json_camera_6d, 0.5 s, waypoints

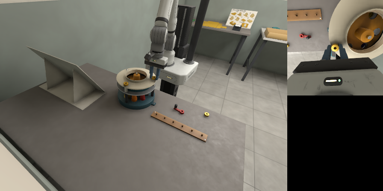R 60 -106 782, -5 77 63, -88 -34 34, 26. Base. Camera 578, 5 -77 -63
{"arm": {"position": [0.060, -0.106, 0.782], "rotation": [-0.479, 0.537, -0.694, -0.876, -0.338, 0.344], "gripper": 0.026}, "base": [0.000, 0.000, 0.000]}

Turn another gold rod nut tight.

{"arm": {"position": [0.059, -0.106, 0.783], "rotation": [-0.997, -0.079, 0.012, 0.059, -0.626, 0.777], "gripper": 0.000}, "base": [0.000, 0.000, 0.000]}
